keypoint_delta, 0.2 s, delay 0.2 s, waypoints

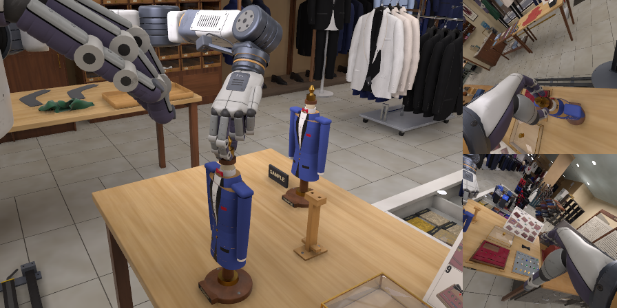R -104 92 237, 31 94 12, 88 -34 33, 96, tips 15 -12 123, 21 106 124, 4 106 125, -13 107 122, -28 104 102. L -5 287 679, 0 100 0, 38 0 93, 27, tips 16 -26 124, 24 -68 125, 6 -68 125, -10 -43 56, -22 -42 51. Camera 1458, 0 40 92, 100 0 0

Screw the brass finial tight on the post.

R500500502500500499500500498t500500500 L499499501463500504537500495t499501500i500500500m500500500r500501508l500502505
